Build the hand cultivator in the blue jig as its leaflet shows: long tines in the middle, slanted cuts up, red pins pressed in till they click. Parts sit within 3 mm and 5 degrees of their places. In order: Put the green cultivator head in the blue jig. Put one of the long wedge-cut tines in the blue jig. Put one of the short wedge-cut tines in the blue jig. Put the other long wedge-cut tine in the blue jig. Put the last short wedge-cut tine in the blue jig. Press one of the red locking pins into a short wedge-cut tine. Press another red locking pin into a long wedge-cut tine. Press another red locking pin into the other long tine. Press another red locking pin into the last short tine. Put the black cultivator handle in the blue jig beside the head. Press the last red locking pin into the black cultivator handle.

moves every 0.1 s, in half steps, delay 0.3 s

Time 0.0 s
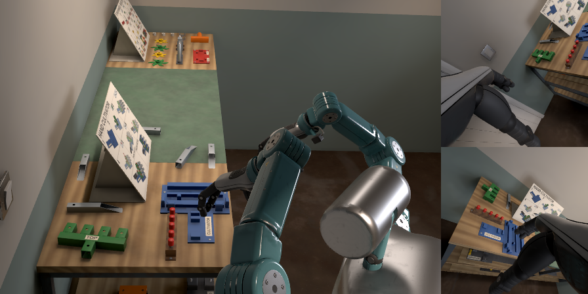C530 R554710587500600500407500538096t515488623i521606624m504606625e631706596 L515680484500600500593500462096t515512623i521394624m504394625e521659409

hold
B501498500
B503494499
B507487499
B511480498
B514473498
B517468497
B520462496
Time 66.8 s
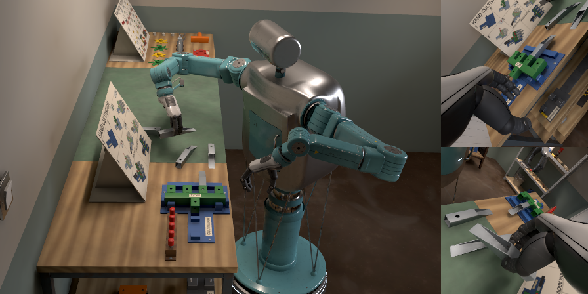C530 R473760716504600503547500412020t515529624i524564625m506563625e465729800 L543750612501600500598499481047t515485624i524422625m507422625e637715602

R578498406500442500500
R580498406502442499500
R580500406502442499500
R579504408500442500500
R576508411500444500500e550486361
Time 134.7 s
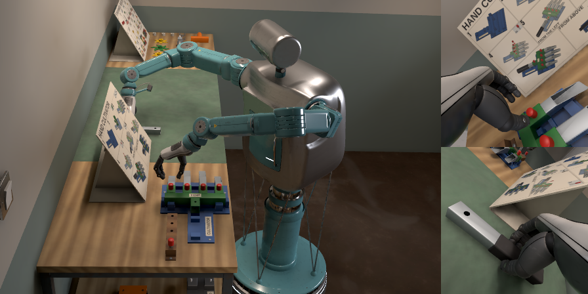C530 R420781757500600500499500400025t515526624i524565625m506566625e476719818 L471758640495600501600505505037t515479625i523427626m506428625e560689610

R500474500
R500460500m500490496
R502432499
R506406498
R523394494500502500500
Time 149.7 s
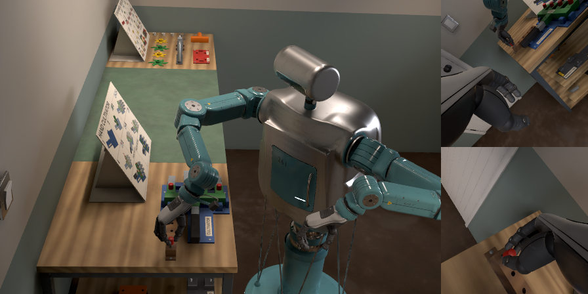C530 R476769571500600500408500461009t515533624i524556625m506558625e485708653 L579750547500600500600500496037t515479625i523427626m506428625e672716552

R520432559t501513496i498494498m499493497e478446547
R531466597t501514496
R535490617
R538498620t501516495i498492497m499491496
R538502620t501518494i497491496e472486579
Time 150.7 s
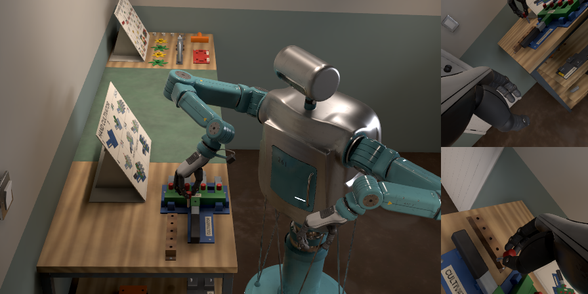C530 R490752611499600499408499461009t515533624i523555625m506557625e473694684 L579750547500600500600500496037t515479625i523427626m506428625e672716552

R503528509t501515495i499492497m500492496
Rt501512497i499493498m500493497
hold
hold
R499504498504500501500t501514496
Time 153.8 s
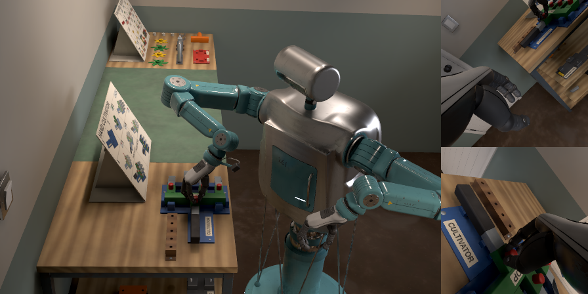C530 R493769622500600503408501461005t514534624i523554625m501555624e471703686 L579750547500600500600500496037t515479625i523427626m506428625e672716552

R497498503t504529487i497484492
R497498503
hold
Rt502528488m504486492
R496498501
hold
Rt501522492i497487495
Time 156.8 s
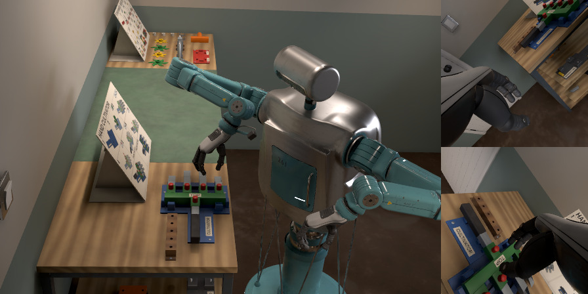C530 R504742627500600503408502461037t515521625i524573626m506573626e476686687 L579750547500600500600500496037t515479625i523427626m506428625e672716552

hold
hold
hold
hold
hold
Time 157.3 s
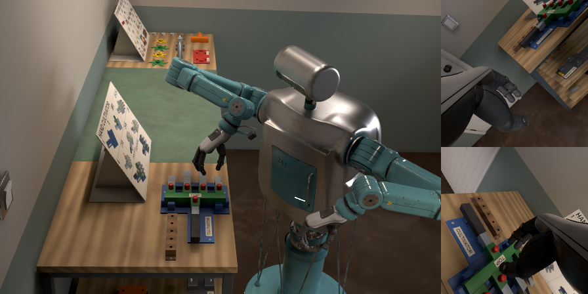C530 R504742627500600503408502461037t515521625i524573626m506573626e476686687 L579750547500600500600500496037t515479625i523427626m506428625e672716552

done
